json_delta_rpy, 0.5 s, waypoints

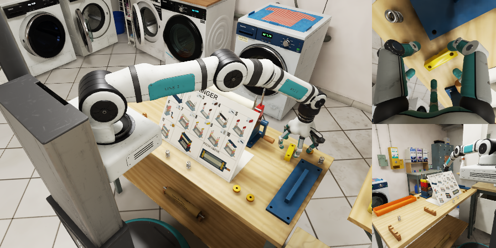R 677 -375 51, 0 0 -100, -18 98 0, 95, tips 0 -56 147, 53 -17 147, 33 45 147, -33 45 147, -53 -17 147. Base. Camera -219 -546 879, 56 50 -67, 66 -75 -1

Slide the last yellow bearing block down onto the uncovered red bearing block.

{"arm": {"position": {"x": -0.3, "y": -0.2, "z": -31.2}, "rotation": {"roll": 0.2, "pitch": 0.0, "yaw": -0.2}, "grip": 0.61, "thumb": {"thumb_x": 0.0, "thumb_y": -0.3, "thumb_z": 0.0}, "index": {"index_x": 0.6, "index_y": -0.4, "index_z": 0.1}, "middle": {"middle_x": 0.3, "middle_y": 0.2, "middle_z": 0.0}, "ring": {"ring_x": -0.3, "ring_y": 0.2, "ring_z": 0.0}, "little": {"little_x": -0.6, "little_y": -0.4, "little_z": 0.1}}, "base": {"forward": 0.0, "left": -0.1, "turn_left": 0.0}}
